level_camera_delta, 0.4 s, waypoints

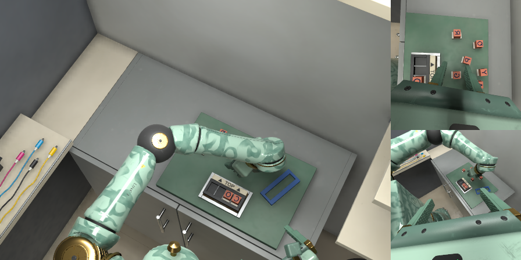R 112 1079 243, -38 65 65, 81 -10 58, 110. L 65 1374 570, -39 87 31, 65 2 76, 42. Base. Camera 1470, -3 90 44, 100 4 0

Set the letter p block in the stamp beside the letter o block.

R500500500 L497512547502509501500 B499500500
